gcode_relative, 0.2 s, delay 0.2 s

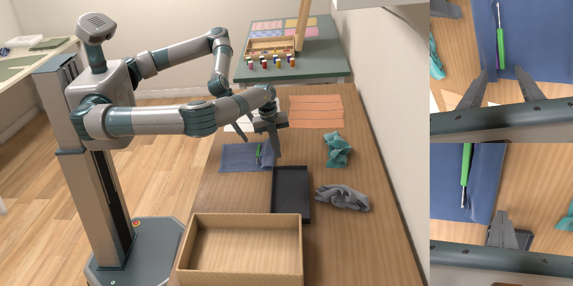R 712 -87 50, 14 -1 -99, 99 1 14, 0. L 612 51 61, 45 -3 -89, -89 0 -45, 60. Base. Camera 711 -1421 895, -15 85 -50, 99 10 -13

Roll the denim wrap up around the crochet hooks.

T1 G91 G1 X-20.7 Y-3.4 Z0.8 A0.0 B1.8 C0.0 S12.2
T2 G91 G1 X6.7 Y-0.9 Z-1.0 A0.5 B4.5 C0.0 S79.8
